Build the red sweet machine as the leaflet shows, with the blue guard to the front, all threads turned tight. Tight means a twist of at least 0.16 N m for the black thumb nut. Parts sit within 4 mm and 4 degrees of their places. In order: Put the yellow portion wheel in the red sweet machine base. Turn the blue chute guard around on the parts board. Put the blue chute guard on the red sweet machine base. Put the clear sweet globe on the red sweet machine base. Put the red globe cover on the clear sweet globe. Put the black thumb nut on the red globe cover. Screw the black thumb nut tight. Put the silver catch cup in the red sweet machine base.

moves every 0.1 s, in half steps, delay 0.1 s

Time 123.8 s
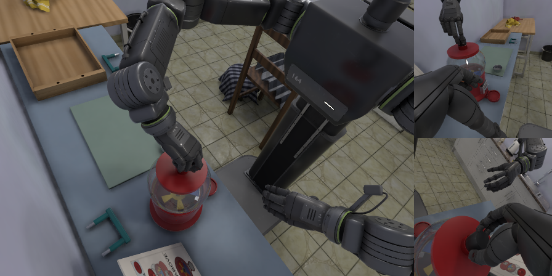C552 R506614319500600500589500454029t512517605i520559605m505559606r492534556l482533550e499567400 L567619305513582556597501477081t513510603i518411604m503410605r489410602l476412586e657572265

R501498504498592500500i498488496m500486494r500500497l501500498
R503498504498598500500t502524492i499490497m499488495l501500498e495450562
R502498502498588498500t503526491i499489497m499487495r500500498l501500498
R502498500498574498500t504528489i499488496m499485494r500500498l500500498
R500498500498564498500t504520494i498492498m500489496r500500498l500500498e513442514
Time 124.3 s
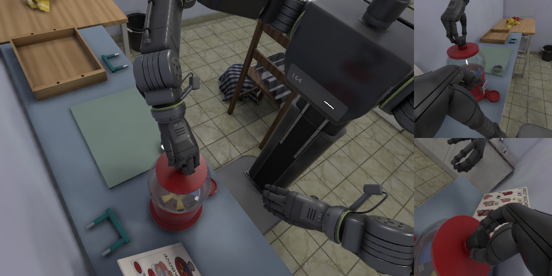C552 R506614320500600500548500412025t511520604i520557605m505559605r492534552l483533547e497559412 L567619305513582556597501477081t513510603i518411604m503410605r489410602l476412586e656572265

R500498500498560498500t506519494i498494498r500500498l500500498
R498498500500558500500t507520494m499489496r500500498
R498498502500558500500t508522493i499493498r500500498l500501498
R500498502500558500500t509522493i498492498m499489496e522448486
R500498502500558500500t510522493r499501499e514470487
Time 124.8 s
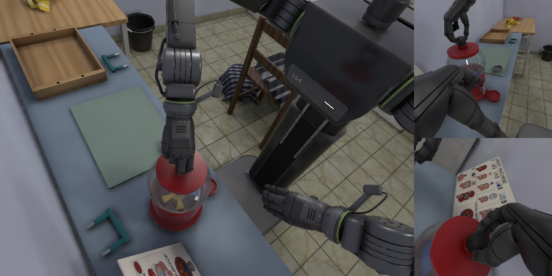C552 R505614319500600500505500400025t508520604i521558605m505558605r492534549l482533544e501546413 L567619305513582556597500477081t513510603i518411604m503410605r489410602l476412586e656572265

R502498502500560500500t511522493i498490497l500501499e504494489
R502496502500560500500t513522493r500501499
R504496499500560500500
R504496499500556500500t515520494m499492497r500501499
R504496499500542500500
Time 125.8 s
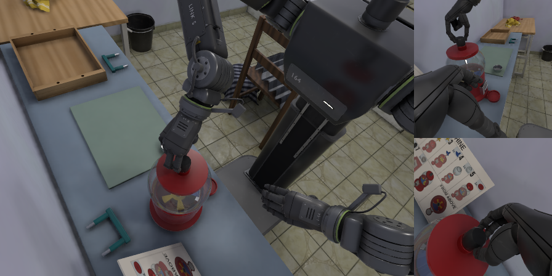C552 R504614319500600499447500415020t508523603i520559605m504553604r492536547l482535543e504541409 L567619305513582556597500477081t513510603i518411604m503410605r489410602l476412586e656572265

R508498499t506505499i499496499m501500500
Rt500501500i501500500m500499500
Rt500499500i500501500m499500500
Rt501499500i500502500m499501500
R508498499t503499500i500503500m500503500
Rt503499500i500503500m501502500
Rt506492500i500508500m501510500r500498502l500500502
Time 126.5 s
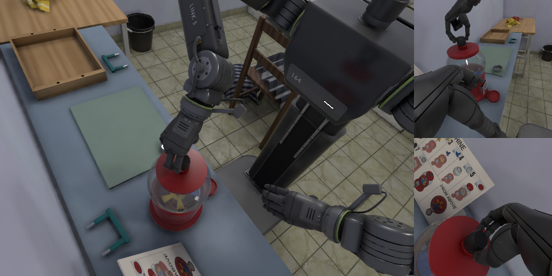C552 R505614319501600499447500415027t505519603i520561605m504556604r492536547l482535543e504540408 L567619305513582556597500477081t513510603i518411604m503410605r489410602l476412586e657572265

Rt508485500i500513500m501518500r500499503l500499503
Rt507479500i500517500m501522500r500498506l500498505
Rt503481500i500518500m501519500l500499503
Rt500489500i500510500r500500503l500500503
Rr500500502l500500502
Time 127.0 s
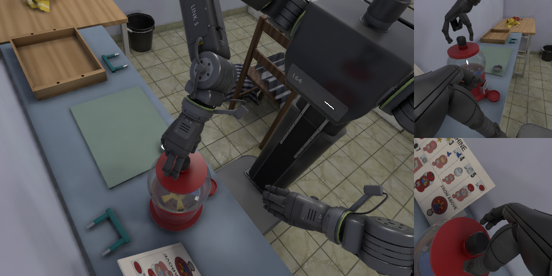C552 R505614319501600500447500415070t514498604i520581606m505580605r492534553l482533547e504541408 L567619304513582556597501477081t513510603i518411604m503410605r489410602l476412586e656572265

Rr500500502
Rt500500501
Rl501500501
R501498504
R501476504
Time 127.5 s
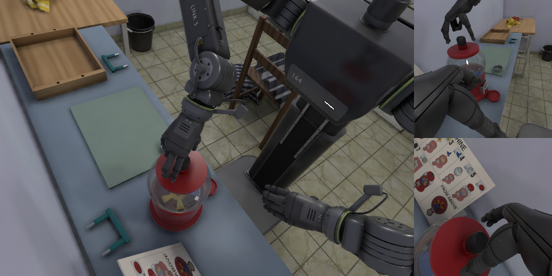C552 R505614319501600500447500415078t513494605i520585605m506584605r492534555l482533549e504541408 L567619305513582556597500477081t513510603i518411604m503410605r489410602l476412586e656572265

R499440508500498502500
R499416527499490506500
R498414557500478512500
R495450586501468516500
R492500603501462518500e491512609
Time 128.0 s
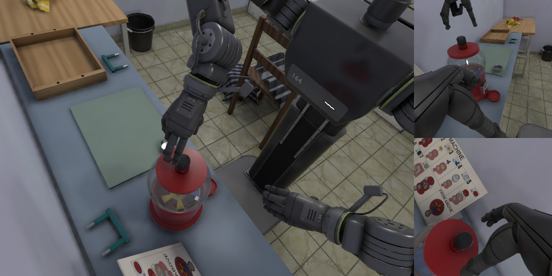C552 R505601324496600499454498411078t513494605i520585605m506584605r492534555l482533550e505536415 L567619304513582556597501477081t513510603i518411604m503410605r489410602l476412586e656572265

R491542609502458520500e482546615
R492566611502456520500e479574620
R493576609502456520500e483596621
R494582605502458520500e493606617
R497592594502458522500e502606603
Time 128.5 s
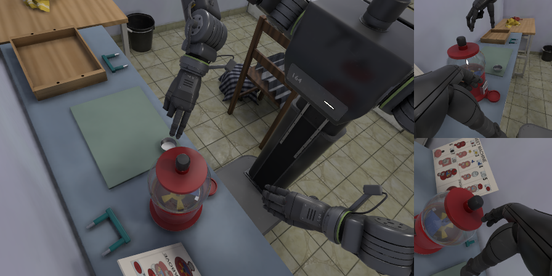C552 R502611346482598496484493402078t513494605i520585605m506584605r492534555l482533550e502546440 L567619305513582556597501477081t513510603i518411604m503410605r489410602l476412586e656572265

R498602580502458522500e509602584
R498612567502458522500e512588567
R498618559502458520500e515584550
R500620555502460520500e516574544
R500622555502460520500e517564536 Le498504498
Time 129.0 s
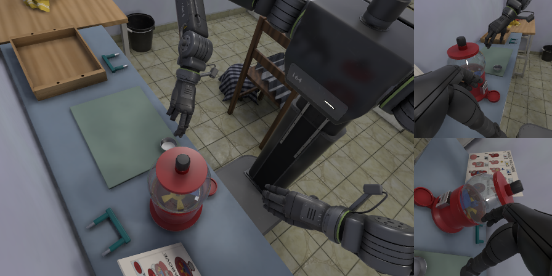C552 R501634362469594489516494401078t513494605i520585605m506584605r492534555l482533550e503567458 L567619305513582556597500477081t513510603i518411604m503410605r489410602l476412586e656572265

R500620555500460520500
R499620553500458520500
R500612545501466518500
R499596531500476512500
R501570518
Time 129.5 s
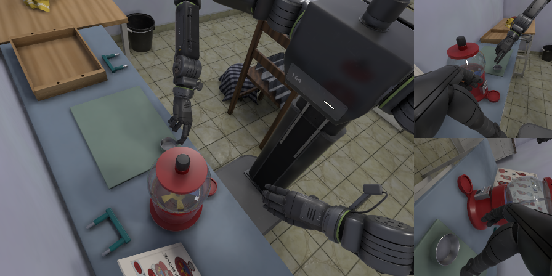C552 R500659372460589479543499410078t513494605i520585605m506584605r492534555l482533550e506578464 L567619305513582556597500477081t513510603i518411604m503410605r489410602l476412586e656573265

hold
R503514504500498502500
hold
hold
hold
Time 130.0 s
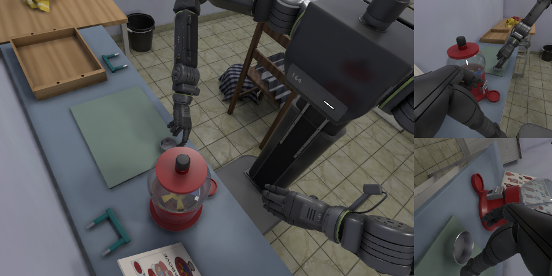C552 R500666373459588478547499412078t513494605i520585605m506584605r492534555l482533550e506582463 L567619305513582556597500477081t513510603i518411604m503410605r489410602l476412586e656573265

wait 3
R502498500
hold
hold
R493520495
R484538493
R480550489
R482548491
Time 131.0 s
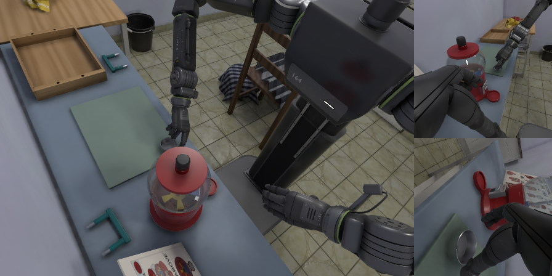C552 R498669372459588478547499412078t513494605i520585605m506584605r492534555l482533550e505584461 L567619305513582556597500477081t513510603i518411604m503410605r489410602l476412586e656573265

R489540494
R493532497
hold
R500508500
hold
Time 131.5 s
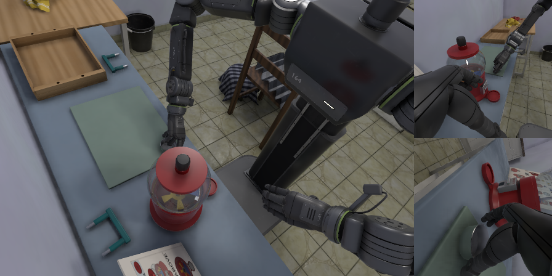C552 R496677371459588478547499412078t513494605i520585605m506584605r492534555l482533550e504589457 L567619305513582556597500477081t513510603i518411604m503410605r489410602l476412586e656573265

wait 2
Rt500504500i500495500m500494501
hold
Rt500504500i500496500
Rt500503500i500496500m500495500
Rt500503500i500496500
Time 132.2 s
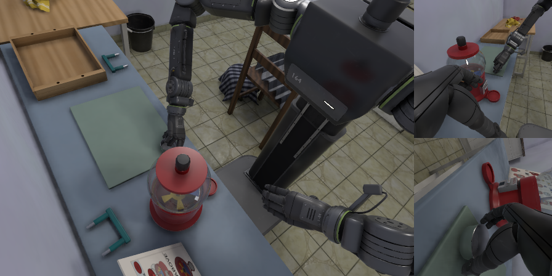C552 R496677371459588478547499412068t513498605i520580606m506579606r492534555l482533550e504590457 L567619305513582556597500477081t513510603i518411604m503410605r489410602l476412586e656573265

Rt500503500i500496500m500496500
Rt500503500i500496500m500495500
Rt500503500i500496500m500495500
Rt500503500i500496500m500495500
Rt500503500i500496500m500495500
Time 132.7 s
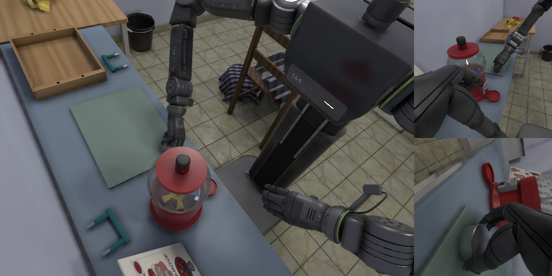C552 R496677371459588478547499412057t513503605i520574606m505572606r492534555l482533550e504590457 L567619305513582556597500477081t513510603i518411604m503410605r489410602l476412586e656573265

Rt500503500i500496500m500495500
Rt500498500i500496500m500500499
Ri500495500
Ri500495500
Ri500500499m500499500
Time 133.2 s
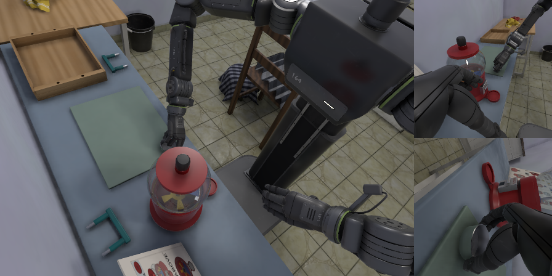C552 R496677371459588478547499412054t513502605i520568606m505570605r492534555l482533550e504590457 L567619305513582556597500477081t513510603i518411604m503410605r489410602l476412586e656573265

R500500502t500507500i500499499m500497500r500500499
Rt500513500i499497500m500494500r500500497l500500498
Rt500514500i499494500m500494499
R502486500i499493500
R506462499t501513500i500491499m500492499r500500498l500500498
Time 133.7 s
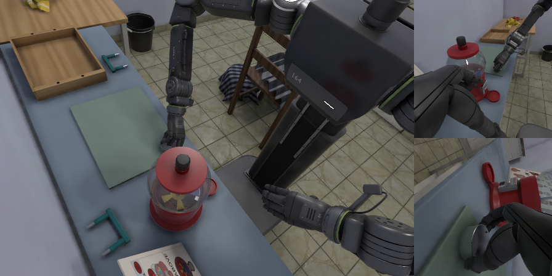C552 R496677371459588478547499412051t513505605i520567605m505568605r492534553l482533548e504590457 L567619305513582556597500477081t513510603i518411604m503410605r489410602l476412586e656573265

R525452493r500500498
R556460484r500500498l501500498
R585476475
R606488467t500514499i499493499r500500498l500501498
R612496453
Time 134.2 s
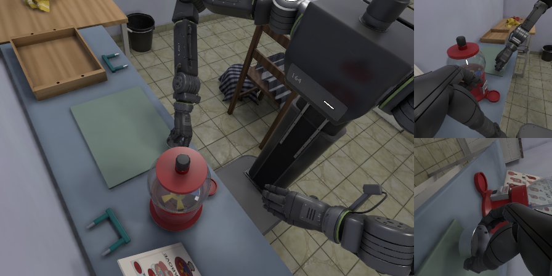C552 R503670368459588478547500412050t513504605i521566605m506567605r492534551l483533546e505589459 L567619305513582556597500477081t513510603i518411604m503410605r489410602l476412586e656573265

R607498438
R593500420r500501498l500501498
R579500407
R562500395
R549500388
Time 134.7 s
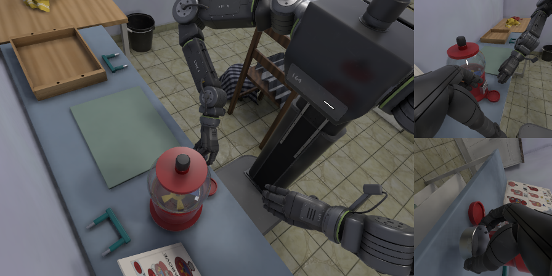C552 R524670354459588478547500412050t513504605i520566605m506567605r492534548l482535543e504602448 L567619305513582556597500477081t513510603i518411604m503410605r489410602l476412586e656573265

R535506400r499501499
R522516429
R511518461
hold
hold
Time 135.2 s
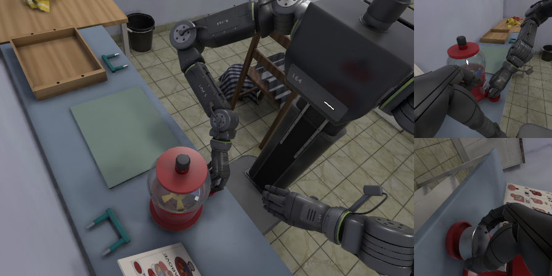C552 R531673336459588478547500412050t513504605i520566605m506567605r491535547l482535543e504611429 L567619304513582556597500477081t513510603i518411604m503410605r489410602l476412586e656573265

hold
R500500502
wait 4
R501500504
hold
hold
hold
R502502502
R504508499
